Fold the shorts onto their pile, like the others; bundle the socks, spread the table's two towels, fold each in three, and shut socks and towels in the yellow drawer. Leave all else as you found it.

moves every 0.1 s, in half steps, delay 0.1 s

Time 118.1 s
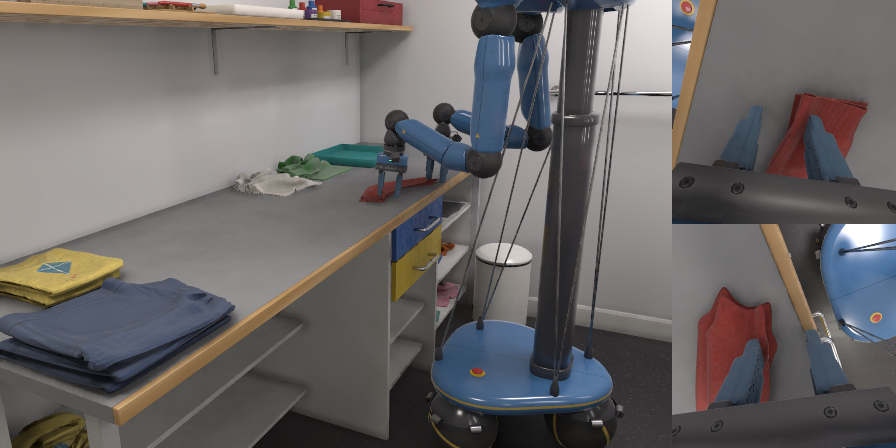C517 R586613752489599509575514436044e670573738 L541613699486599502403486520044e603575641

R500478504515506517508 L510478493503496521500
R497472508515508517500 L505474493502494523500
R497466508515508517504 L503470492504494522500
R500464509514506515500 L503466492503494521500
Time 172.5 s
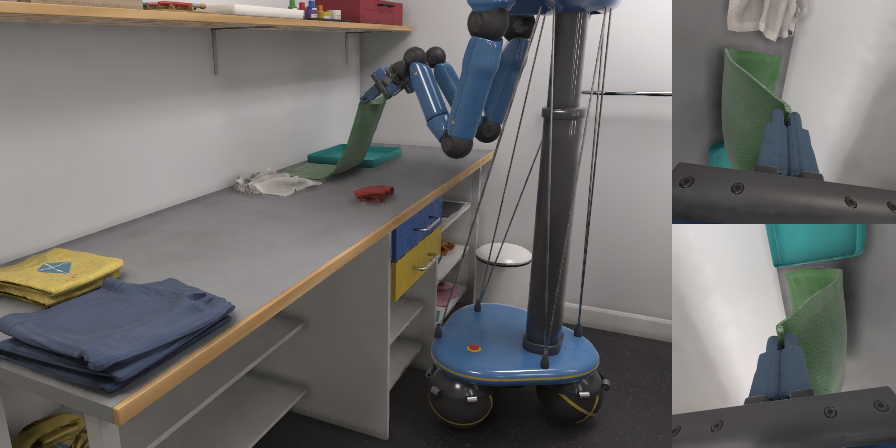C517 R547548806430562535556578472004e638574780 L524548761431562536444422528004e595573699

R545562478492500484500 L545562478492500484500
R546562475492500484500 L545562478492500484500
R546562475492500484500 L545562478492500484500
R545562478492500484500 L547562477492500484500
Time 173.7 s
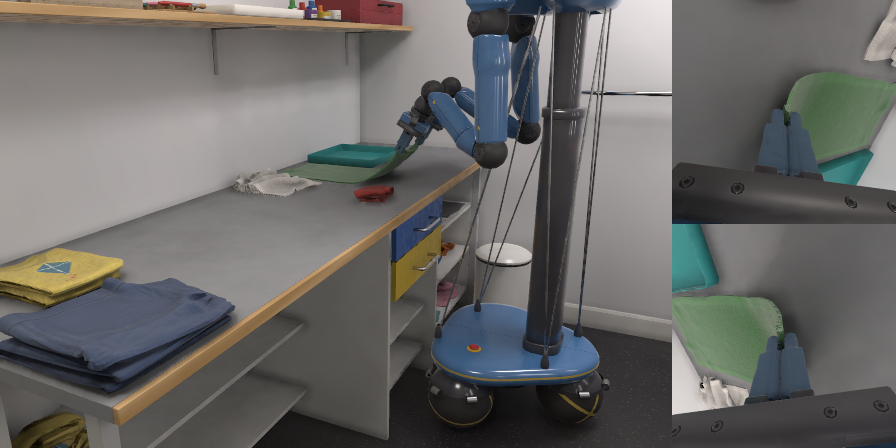C517 R577590791459589521579546460004e672574778 L554590746458588521421453540004e613575671

R547562477490500480500 L547562477490500480500
R547560477490500480500 L549562478490500480500
R548560476490500480500 L547560477490500480500
R548560476489500479500 L547560477489502479500
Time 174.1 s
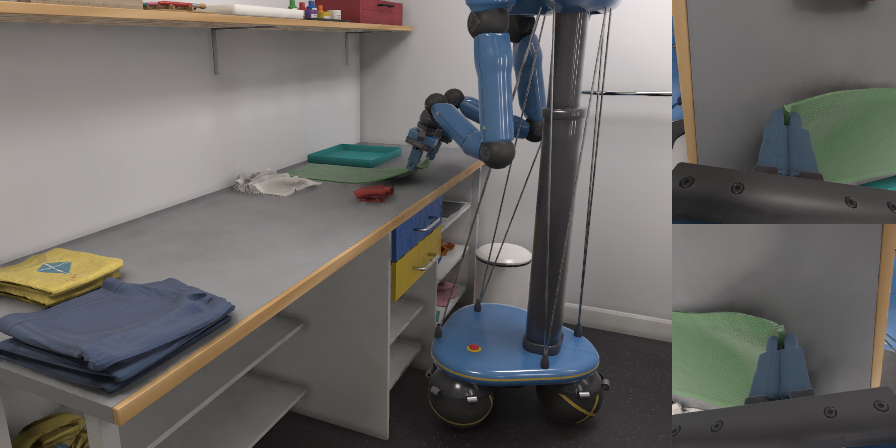C517 R587604786472595515584532457004e680572779 L564604740471595514415468543004e616573665

R545558478489500479500 L547558477489500479500
R534550483492500484500 L534548483492500484500
R521536489493500490500 L521536489496500488500
R511518495 L511520495498500492500
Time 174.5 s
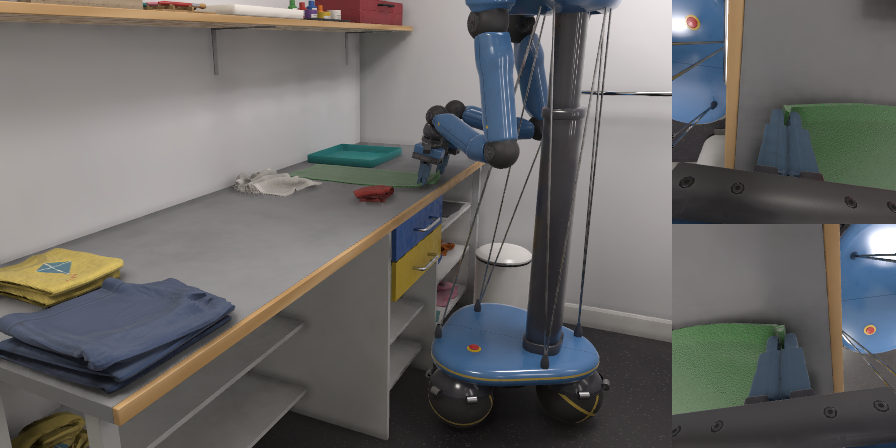C517 R595615782483598508587519455004e683571779 L571615737483598509412481545004e617573662

R504506498499500498500
R500500500
hold
hold
hold
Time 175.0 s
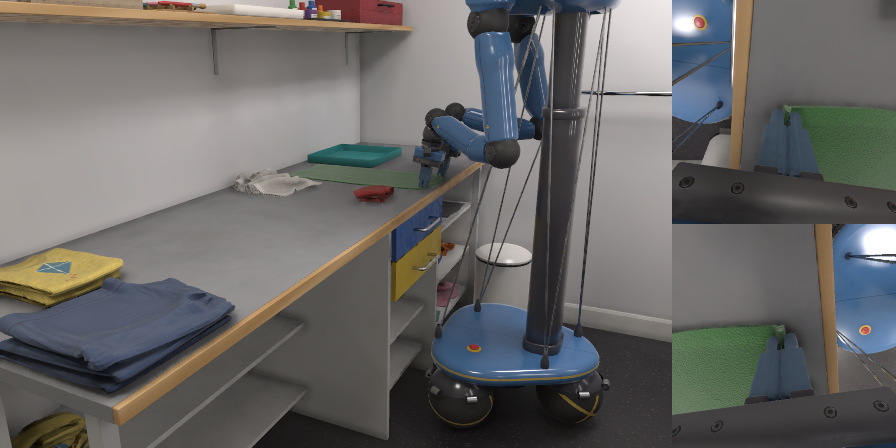C517 R595615782484598508588518455004e683571779 L572615736485598508412483545004e618573662

R500506500498500496509 L500506500499500498500
R502512499497500495511 L502512499498500496511
R504508498496500493500 L504508498496500493500
R505504497496500491516 L507508496495500489523
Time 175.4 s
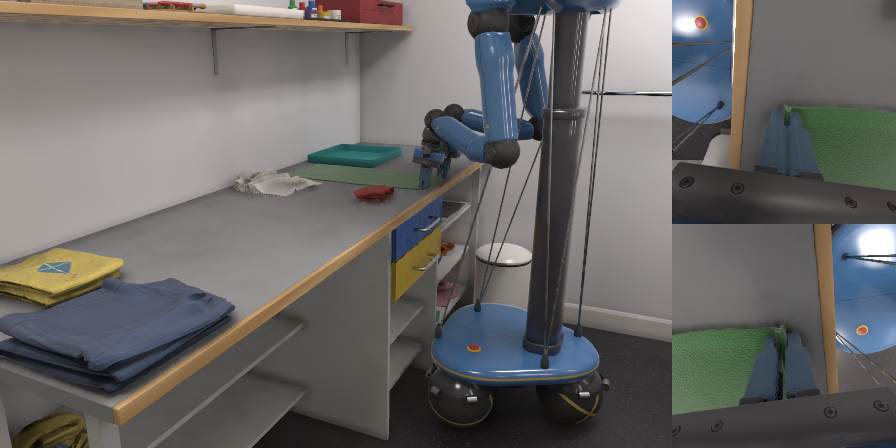C517 R595617782487599507588514455015e682572778 L572616736487599507412485545004e617573663

R509502496496500491500 L513508494495500489500
R514504493496500493510 L514508493494500492532
R514502493497500495500 L513502494
R511496495499500498500 L509496496
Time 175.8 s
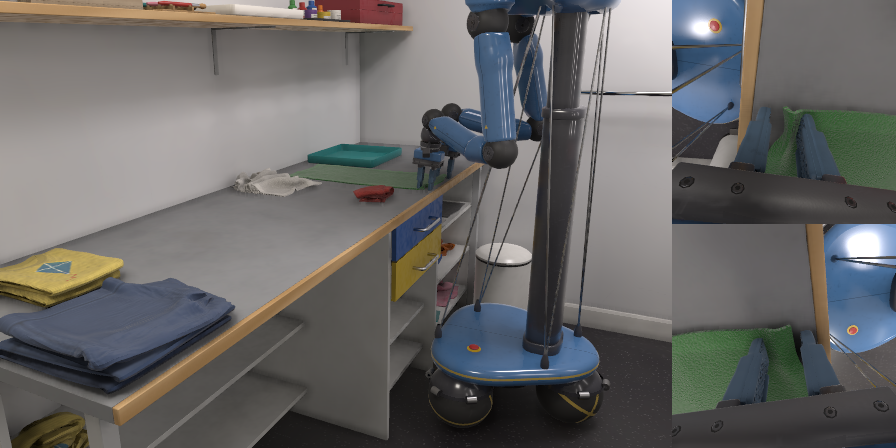C517 R597617781492600504589509455035e680572778 L574617736491600504411490545036e617573664

R504476498504500509500 L503476496504500507500
R495452503509500518500 L495452503509500518500
R486446507511500521500 L487446506511500521500
R479452511512500523500 L479450511512500523500
